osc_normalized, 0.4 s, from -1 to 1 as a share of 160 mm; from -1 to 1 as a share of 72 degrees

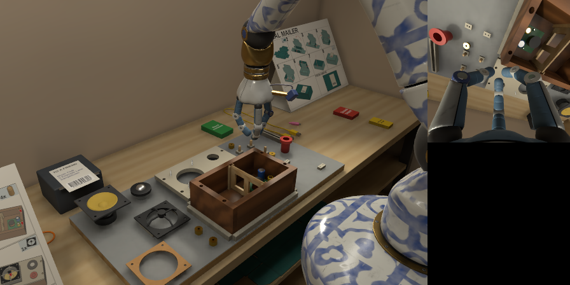R 517 -108 141, 0 0 -100, 12 99 0, 14, tips 0 -17 145, 13 7 145, -12 7 145. Base. Camera -30 545 584, 64 -60 -49, -68 -73 0

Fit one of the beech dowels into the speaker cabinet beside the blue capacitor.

[0.183, -0.260, -0.243, 0.010, -0.002, -0.034, 0.84, 0.000, 0.015, 0.000, -0.022, -0.010, -0.008, 0.016, -0.011, -0.005, 0.000, 0.000, 0.000]
